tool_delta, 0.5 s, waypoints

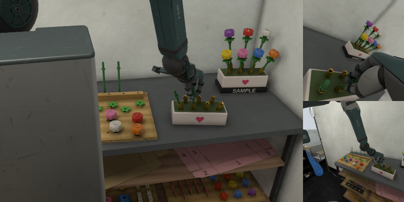R 158 542 961, 10 98 17, 63 -20 75, 0, tips 15 39 124, 24 52 126, 6 55 125. Base. Camera 669, 1 51 86, 100 -2 0

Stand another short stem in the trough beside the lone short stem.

R501500514500500500500t500502499i499499499m500499500 B500500500
